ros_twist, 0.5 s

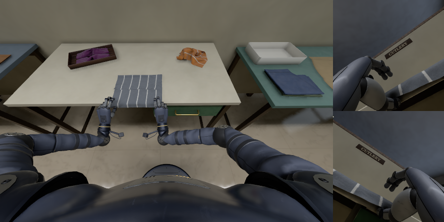R 536 58 850, 97 13 -21, 21 3 98, 46, tips 16 13 125, 23 73 125, 6 74 125, -10 40 62, -21 39 56. L 533 327 852, 97 -7 -21, -21 1 -98, 50, tips 15 -11 125, 23 -75 125, 6 -75 125, -10 -40 66, -21 -39 59. Base. Head 0 57. Camera 121 1 1403, 54 0 -84, 0 -100 0

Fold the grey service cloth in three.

right_twist: {linear: {x: -0.005, y: -0.002, z: 0.008}, angular: {x: 0.00, y: 0.00, z: 0.00}}
right_gripper: {position: 0.030}
right_thumb: {thumb_x: 0.000, thumb_y: 0.014, thumb_z: -0.003}
right_index: {index_x: 0.000, index_y: -0.009, index_z: -0.002}
right_middle: {middle_x: 0.000, middle_y: -0.008, middle_z: -0.001}
right_ring: {ring_x: 0.000, ring_y: 0.000, ring_z: -0.003}
right_little: {little_x: -0.001, little_y: 0.000, little_z: -0.002}
left_twist: {linear: {x: -0.005, y: 0.000, z: 0.008}, angular: {x: 0.00, y: 0.00, z: 0.00}}
left_gripper: {position: 0.020}
left_thumb: {thumb_x: 0.005, thumb_y: -0.057, thumb_z: -0.017}
left_index: {index_x: -0.002, index_y: 0.030, index_z: -0.006}
left_middle: {middle_x: 0.000, middle_y: 0.026, middle_z: -0.008}
left_ring: {ring_x: 0.000, ring_y: 0.000, ring_z: -0.012}
left_little: {little_x: 0.001, little_y: -0.002, little_z: -0.009}
cmd_vel: {linear: {x: 0.000, y: 0.000}, angular: {z: 0.000}}
head: {pan: 0.00, tilt: 0.00}
